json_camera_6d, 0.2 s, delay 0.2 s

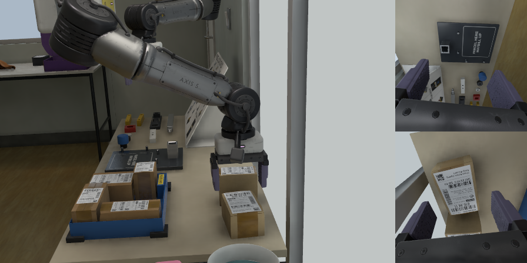R 89 105 965, 4 96 29, -100 6 -6, 89. L -145 -148 1291, 5 96 26, -99 1 13, 94. Base. Camera 496, -5 -96 -29
{"right": {"position": [0.089, 0.105, 0.965], "rotation": [0.076, 0.287, -0.955, -0.996, 0.065, -0.060], "gripper": 0.089}, "left": {"position": [-0.145, -0.148, 1.291], "rotation": [-0.122, 0.263, -0.957, -0.991, 0.014, 0.130], "gripper": 0.094}, "base": [0.000, 0.000, 0.000]}

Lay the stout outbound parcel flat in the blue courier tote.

{"right": {"position": [0.095, 0.105, 0.964], "rotation": [0.119, 0.284, -0.951, -0.992, 0.077, -0.101], "gripper": 0.089}, "left": {"position": [-0.146, -0.148, 1.291], "rotation": [-0.122, 0.263, -0.957, -0.991, 0.014, 0.130], "gripper": 0.094}, "base": [0.000, 0.000, 0.000]}
